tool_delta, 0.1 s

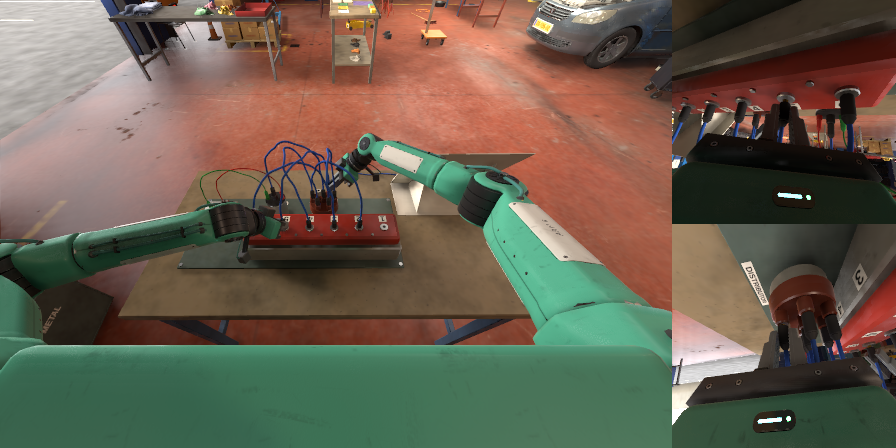R -19 578 616, -64 77 -2, 1 -1 -100, 14. L -168 552 419, 31 76 56, -87 0 49, 14. Base. Head 0 53. Camera 709, 0 80 60, 100 0 0

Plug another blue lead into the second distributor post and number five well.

R495500493501500500486 L497499494500500500486 B500500500
